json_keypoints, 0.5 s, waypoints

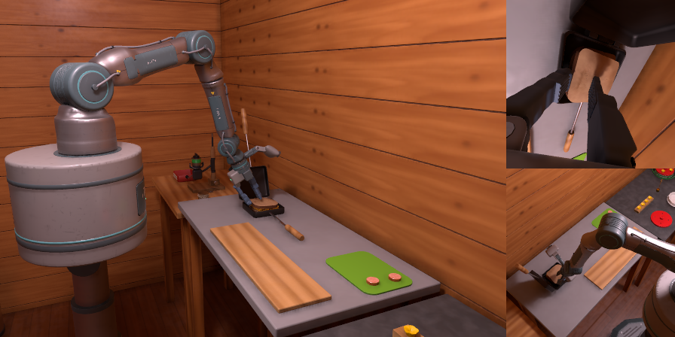R 585 346 65, 46 7 -89, 87 16 46, 32. Base. Camera 250 -1153 568, 20 95 -24, 98 -21 0
{"arm": {"points": [529.8, 336.8, 171.4, 562.1, 341.5, 53.0, 607.3, 349.9, 77.1]}, "base": [0.0, 0.0, 0.000]}

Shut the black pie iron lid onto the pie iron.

{"arm": {"points": [498.2, 360.6, 239.4, 536.8, 354.0, 123.0, 578.9, 371.8, 147.5]}}
